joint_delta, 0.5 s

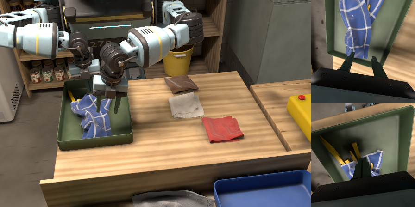R joints 139 35 -106 134 96 -71 96, 349 -102 64, 1 9 -100, 0 100 9, 2. L joints 132 9 -97 76 108 -78 65, 547 -36 116, -1 -21 -98, 0 98 -21, 50. Torso joints 366. Base. Camera 1440 21 832, -78 10 -62, 13 99 -1

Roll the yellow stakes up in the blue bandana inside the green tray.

R515622535502556494384499 L500499500500500500500500 B500500500
